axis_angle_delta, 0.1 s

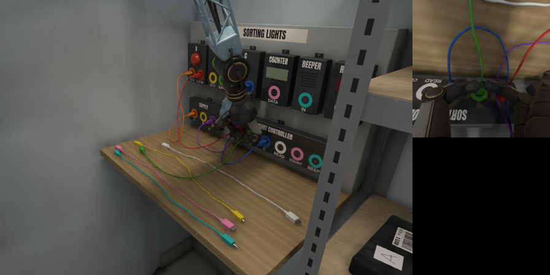R 887 44 76, 38 9 -92, -14 99 5, 6, tips 0 -15 156, 30 125 157, 0 15 160, -30 125 157. Camera 255 -535 447, 57 71 -40, 79 -62 3

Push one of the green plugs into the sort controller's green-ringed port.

position: 0.1 0.0 -0.1; rotation: -0.19 0.97 -0.17 0.1; gripper: 2.5; thumb: 0.0 -1.4 0.4; index: 0.0 0.0 0.0; middle: 0.0 0.5 0.0; ring: 0.0 0.0 -0.1
